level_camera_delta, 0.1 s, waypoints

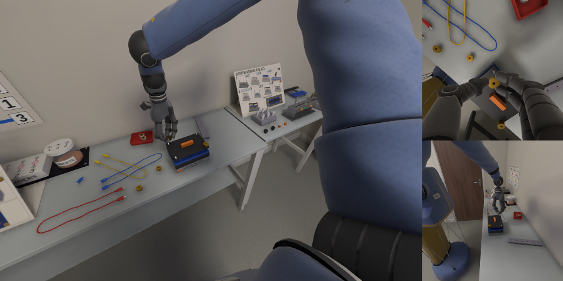R -194 444 530, 0 100 1, 27 -1 96, 12, tips 0 -19 176, 15 15 177, -15 17 178. Base. Camera 592, 0 66 75, 100 0 0

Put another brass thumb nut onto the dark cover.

R497505502500501499489t500511496i500494498m500488495 B500500500
